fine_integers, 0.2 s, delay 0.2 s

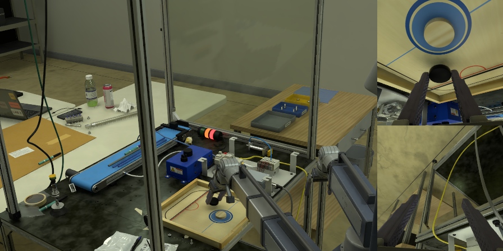R 364 -574 24, 27 -34 -90, 79 61 0, 80. L 664 -290 39, 47 -27 -84, 49 87 0, 40. Camera -259 1033 1032, 57 -73 -39, -80 -60 -5
36428,-57392,2351,11986,24466,-2697,8000,66416,-29002,3889,6554,24913,-1999,3981

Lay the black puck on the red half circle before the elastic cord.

36434,-57394,2404,11987,24465,-2707,8000,71330,-25535,3054,3714,26070,-1010,62
